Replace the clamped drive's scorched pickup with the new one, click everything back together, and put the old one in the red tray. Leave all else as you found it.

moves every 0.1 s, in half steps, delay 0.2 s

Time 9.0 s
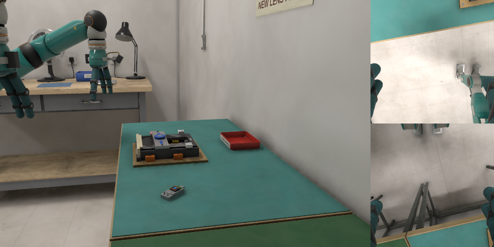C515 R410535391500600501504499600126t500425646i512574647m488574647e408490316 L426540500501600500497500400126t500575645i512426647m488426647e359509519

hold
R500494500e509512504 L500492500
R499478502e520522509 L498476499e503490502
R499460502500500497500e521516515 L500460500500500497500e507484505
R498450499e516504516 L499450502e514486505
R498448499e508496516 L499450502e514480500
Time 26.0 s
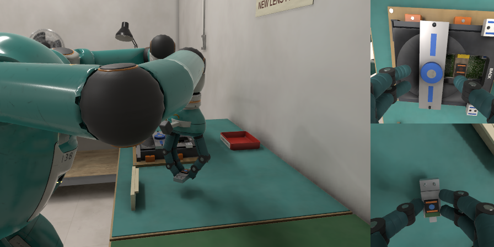C515 R503568406497600502412497547019t500481645i512516647m488517647e486517334 L481560464496600499598504520055t500537645i512465647m488464647e466513536

R539502532500468500500
R540500530500470500500
R540500530499470499500
R539500532499468499500
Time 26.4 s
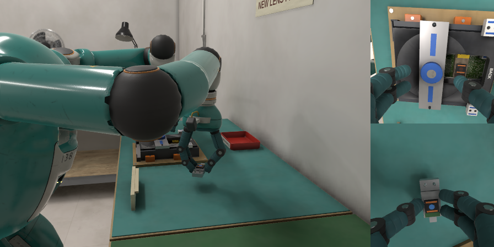C515 R512568413497600500403497525019t500481645i512516647m488517647e490518343 L481560464496600499598504520055t500537645i512465647m488464647e466513536

R539500532499468501500
R539500529499470501500
R534500525500474500500
R529500522500478500500
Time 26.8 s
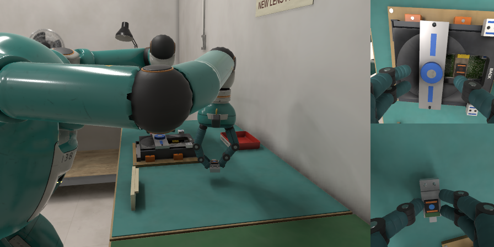C515 R520568420496600498400496501019t500481645i512516647m488517647e493518354 L481560464496600499598504520055t500537645i512465647m488464647e466513536

R520506517500484500500
R514516511500490500500
R507530504501494499500
R501536501
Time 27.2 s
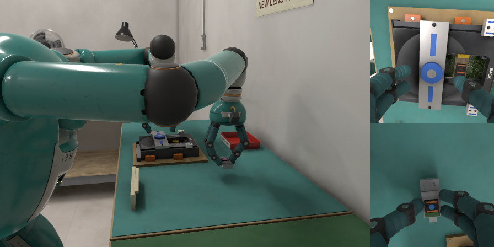C515 R526569425496600497401496486019t500481645i512516647m488517647e494519360 L481560464496600499598504520055t500537645i512465647m488464647e466513536

R499532501
R499524501
R500512500
hold
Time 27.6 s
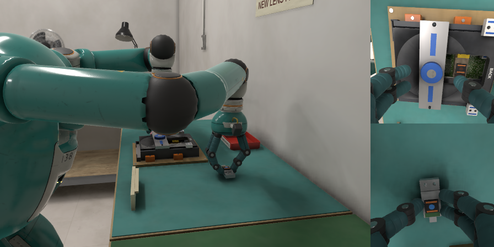C515 R526576425496600498401496484019t500481645i512516647m488517647e494523359 L481560463496600499598504520055t500537645i512465647m488464647e466513536

hold
Rt500507498i500493498m500495498 L500512500t500495500i500505500m500505500
Rt500499500i500499500m500499500 L500522500499500499500
Rt500498500i500501500m500501500 L500524500t500495500i500505500m500505500
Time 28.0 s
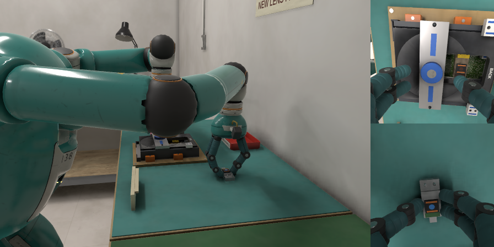C515 R526577425497600498401496484019t500481645i512516647m488517647e494523359 L481560464496600499598504520055t500537645i512465647m488465647e466514536

R500500500t500497500i500503500m500503500 L500520500t500496499i500504499m500503499
R500490500t500497500i500504500m500504500 L500512500t500484496i500513497m500512497
R500476500t500492500i500510499m500508500e503480503 Lt500495499i500504499m500504499
R500468500t500491500i500511499m500510500 Lt500503501i500498501m500499501
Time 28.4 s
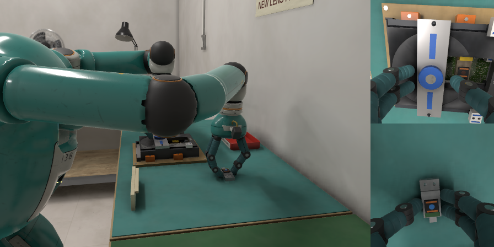C515 R526576425497600498401496484024t500478645i512519647m488520647e494523359 L481565463496600498598504520042t500530645i512471646m488471646e466516537

R500470500 Lm500495502
R500482500
R501492499
hold
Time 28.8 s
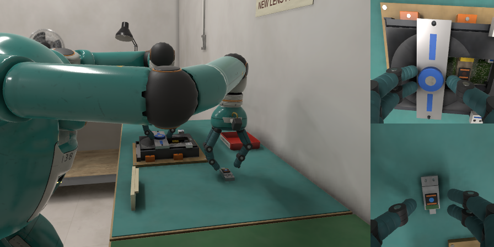C515 R526570425497600498401496484042t500469645i512529646m488529647e494519359 L481565464496600498598504520040t500529645i512472647m488472647e466516537

R500500500
R500498500t500504500i500496500m500495500 Lt500496500i500504500m500505500
R500484500t500512500i500488500m500488500 Lt500490500i500505500
R500466500m500488500 Lt500493500i500505500m500505500
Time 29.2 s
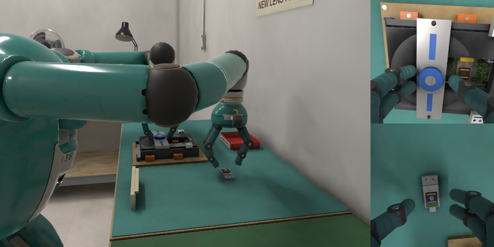C515 R526570425497600498401496484043t500470645i512530646m488529647e494519359 L481565464496600498598504520040t500529645i512472647m488472647e466516537

R500456500497504500500t500505500i500496500m500499499 Lt500495500i500505500m500505500
R497454500497508500500t500504499i500497499m500496499 Lt500501500i500505500m500505500
R494466500500512500500t500503500i500497500m500496500 Lt500499500i500501500m500501500
R494482497501518499500t500501500i500499500m500498500 Lt500495499i500502499m500503499
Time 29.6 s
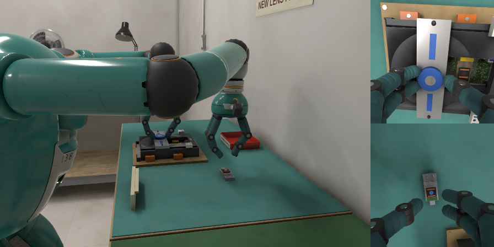C515 R526561425496600497401496487024t500480645i512520646m488521646e495514360 L481565464496600498598504520029t500523646i512477647m488477647e466516537

R490494496499524499500t500504499i500496499m500497499 Lt500491497i500504498m500505498
R487498496499530499500t500500501i500500501m500499500 L500500500t500490497i500506498m500506498
R486500497500534500500t500503499i500498499m500497499 L500492500t500492497m500506498
R486500497500536500500t500500501i500499501m500499501 L500482500t500492498i500507498m500507498
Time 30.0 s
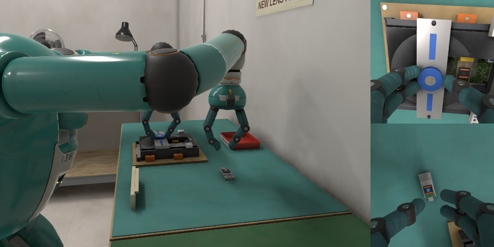C515 R524558424497600497400497505017t500483645i512517646m488517646e494513359 L481565464496600498598504520027t500521645i512477646m488477647e466516537

R484498496499536499500t500502500i500498500m500499500e497494489 L500474500
R484498496499536499500t500499501m500500501e497492489 L500474500
R484498496499538499500 L500482500
R484500496499538499500t500499500
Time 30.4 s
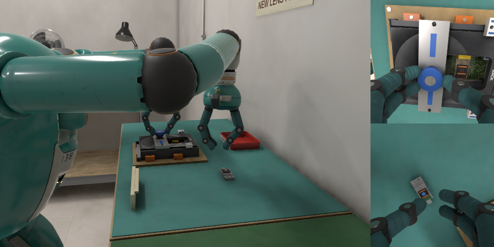C515 R521558424497600498405498532015t500484645i512516646m488516646e494513356 L481560464496600498598504520026t500521645i512478646m488477647e466513536

R486500497500536500500
R487500496500536500500
R484500496500536497500
R484498496500536497500
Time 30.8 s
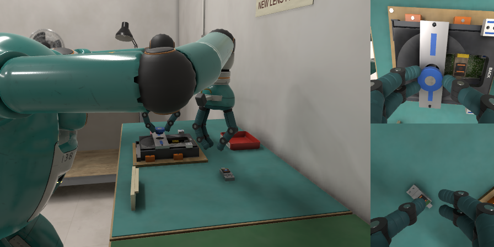C515 R517558423497600498419499558016t500483645i512516646m488516647e493513354 L481559464496600498598504520026t500521645i512478646m488477647e466513536

R484498496500538500500
R484500496500538500500
R486500497500536500500
R486498497499536499500e497492492
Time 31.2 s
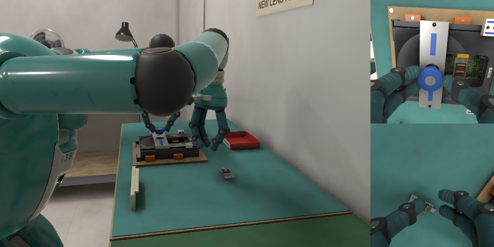C515 R514558422498600499438500579016t500483645i512516646m488516647e493513352 L481559464496600498598504520026t500521645i512478646m488477647e466513536

R484498496499536499500e497490492
R484498496500536500500
R486500495500538500500
R487500496499538499500
